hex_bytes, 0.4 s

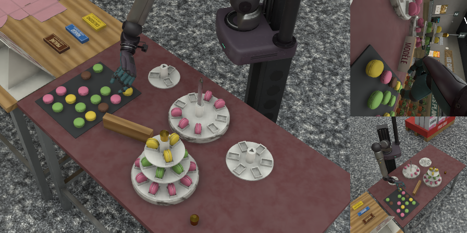R -220 1350 1333, -63 65 -43, 56 0 -83, 31, tips 15 15 124, 15 79 126, 6 43 74, -10 40 66, -21 39 60. Base. Camera 1439, 0 75 66, 100 -1 0

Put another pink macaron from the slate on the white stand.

8A77F289D80A7F5805AD4800800800800800800800800800800800800800800800800800800
